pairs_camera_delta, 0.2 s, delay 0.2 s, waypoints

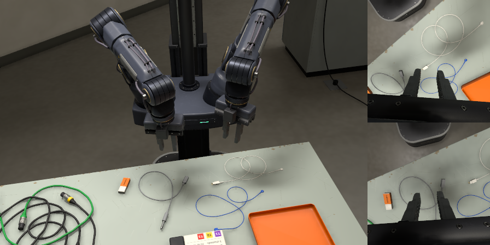R -48 73 1227, 9 72 69, 98 5 -17, 30. L 147 42 1224, -4 82 57, 83 34 -44, 30. Camera 1749, -6 -79 -61

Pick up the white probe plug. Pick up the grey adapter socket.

R: position x=+25 y=+44 z=+7 rotation rx=+3.2 ry=+3.5 rz=+2.3 | L: position x=-13 y=+53 z=+9 rotation rx=-2.0 ry=+11.9 rz=+12.1
